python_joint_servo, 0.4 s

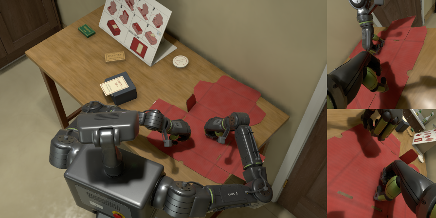R joints 52 47 -51 93 89 -74 -46, 482 -192 -3, 1 -4 -100, 19 98 -4, 4, tips 17 18 106, 19 32 83, 6 43 74, -10 40 66, -22 39 60. L joints 60 15 -71 117 39 -81 44, 387 -89 40, 3 -6 -100, -70 71 -6, 5, tips 16 -17 106, 20 -32 83, 6 -44 74, -10 -40 66, -21 -39 60. Torso joints 325. Base. Camera -481 -414 1497, 54 26 -80, 41 -91 -1
right.servo_j([0.914, 0.817, -0.888, 1.619, 1.553, -1.299, -0.794])
right.gripper.move(0.004)
right.move_thumb(0.017, 0.018, 0.106)
right.move_index(0.019, 0.032, 0.083)
right.move_middle(0.006, 0.043, 0.074)
right.move_ring(-0.010, 0.040, 0.066)
right.move_little(-0.022, 0.039, 0.060)
left.servo_j([1.041, 0.269, -1.243, 2.036, 0.680, -1.407, 0.765])
left.gripper.move(0.005)
left.move_thumb(0.016, -0.017, 0.106)
left.move_index(0.020, -0.032, 0.083)
left.move_middle(0.006, -0.044, 0.074)
left.move_ring(-0.010, -0.040, 0.066)
left.move_little(-0.021, -0.039, 0.060)
torso.move(0.325)
base.move(0.000, 0.000, 0.000)

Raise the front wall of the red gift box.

right.servo_j([0.886, 0.808, -0.894, 1.595, 1.560, -1.277, -0.825])
right.gripper.move(0.006)
right.move_thumb(0.016, 0.017, 0.106)
right.move_ring(-0.010, 0.040, 0.065)
right.move_little(-0.021, 0.039, 0.060)
left.servo_j([0.953, 0.201, -1.348, 2.164, 0.496, -1.650, 1.033])
left.gripper.move(0.006)
left.move_index(0.019, -0.032, 0.083)
left.move_middle(0.006, -0.044, 0.073)
left.move_ring(-0.010, -0.040, 0.065)
left.move_little(-0.021, -0.039, 0.059)
